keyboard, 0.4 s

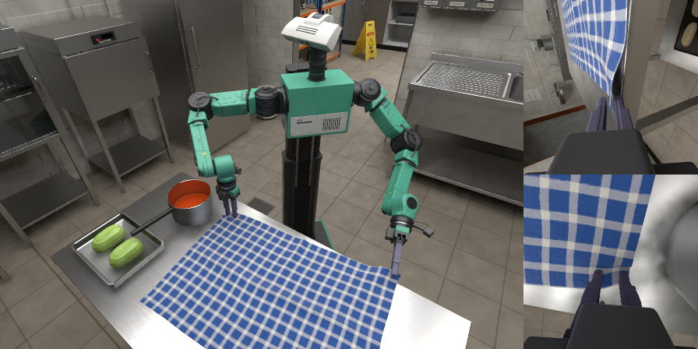R -152 818 817, 0 100 0, -87 0 50, 23. L 372 809 535, -34 44 -83, 17 90 40, 10. Camera 831, -3 61 79, 100 4 0

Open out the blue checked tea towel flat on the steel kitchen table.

R> a9 w4 z19 L> d1 r6 w3 z6
